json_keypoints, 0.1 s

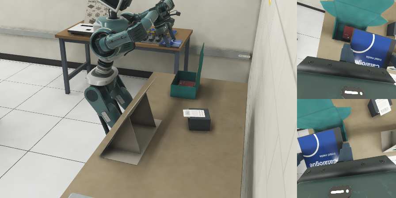R 400 -81 1147, 42 -2 -91, -2 -100 2, 0. L 402 78 1146, 42 2 -91, 1 -100 -2, 0. Base. Camera 751 -1925 1757, -22 86 -46, 97 25 1
{"right": {"points": [349.6, -77.9, 1255.7, 400.1, -70.7, 1146.6, 399.8, -90.7, 1147.0]}, "left": {"points": [352.2, 75.1, 1254.5, 402.4, 67.8, 1145.3, 402.1, 87.8, 1145.7]}, "base": [0.0, 0.0, 0.000]}

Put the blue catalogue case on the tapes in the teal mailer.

{"right": {"points": [348.5, -76.4, 1256.3, 399.2, -66.3, 1147.5, 399.1, -86.5, 1147.5]}, "left": {"points": [351.0, 72.0, 1255.4, 401.3, 62.4, 1146.4, 401.3, 82.4, 1146.5]}, "base": [1.3, 7.4, 0.000]}
